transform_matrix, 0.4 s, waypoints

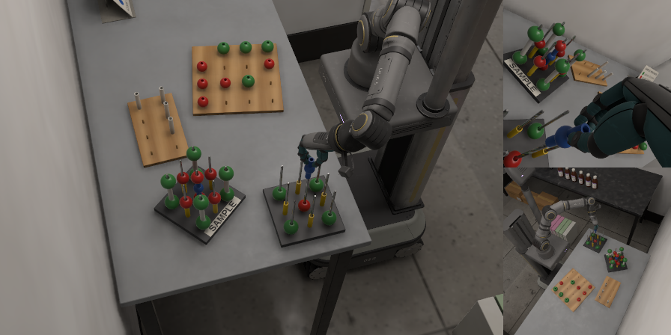R 359 337 241, 2 -3 -100, 70 -71 3, 7, tips 13 29 104, 17 48 105, 3 47 106. Base. Camera 718 1083 1484, -15 -52 -84, -96 27 1
matrix: 0.709 0.705 0.021 0.359 0.705 -0.709 -0.027 0.337 -0.005 0.034 -0.999 0.241; gripper: 0.007; thumb: 0.013 0.029 0.104; index: 0.017 0.048 0.105; middle: 0.003 0.047 0.106
base: 0.000 0.000 0.000

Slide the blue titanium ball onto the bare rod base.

matrix: 0.709 0.705 -0.013 0.360 0.704 -0.709 -0.045 0.336 -0.041 0.022 -0.999 0.169; gripper: 0.000; thumb: 0.013 0.035 0.102; index: 0.017 0.044 0.103; middle: 0.004 0.044 0.104
